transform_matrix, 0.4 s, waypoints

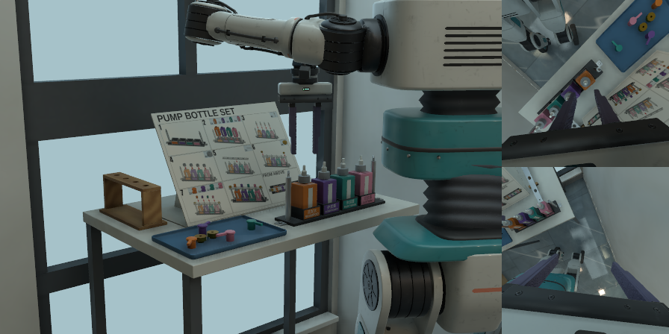R 315 -199 421, 0 0 -100, 0 -100 0, 128. L 390 236 176, -3 0 -100, 6 100 -1, 43. Base. Camera -1168 563 465, 97 -12 -21, -12 -99 0
right matrix: 1.000 0.000 0.001 0.315 0.000 -1.000 0.000 -0.199 0.001 0.000 -1.000 0.421; gripper: 0.128
left matrix: -0.998 0.063 -0.028 0.390 0.063 0.998 -0.004 0.236 0.027 -0.006 -1.000 0.176; gripper: 0.043
base: 0.000 0.000 0.000

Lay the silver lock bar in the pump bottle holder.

right matrix: 1.000 -0.001 0.000 0.315 -0.001 -1.000 0.000 -0.199 0.000 0.000 -1.000 0.421
left matrix: -0.739 -0.669 -0.082 0.443 -0.664 0.744 -0.077 0.223 0.113 -0.002 -0.994 0.188
